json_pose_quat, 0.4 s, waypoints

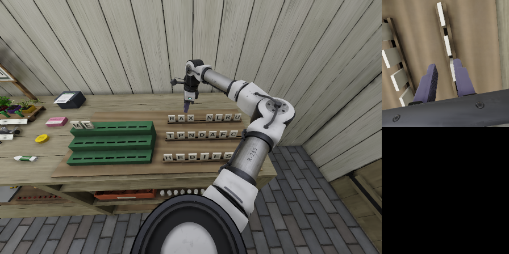R 812 6 131, -1 20 -98, 100 1 -1, 26. Base. Camera 249 -3 596, 67 -2 -74, -3 -100 0
{"arm": {"position": [0.812, 0.006, 0.131], "rotation": [0.074, -0.701, -0.706, -0.069], "gripper": 0.026}, "base": [0.000, 0.000, 0.000]}

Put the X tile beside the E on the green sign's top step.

{"arm": {"position": [0.820, -0.020, 0.101], "rotation": [0.072, -0.701, -0.706, -0.069]}}
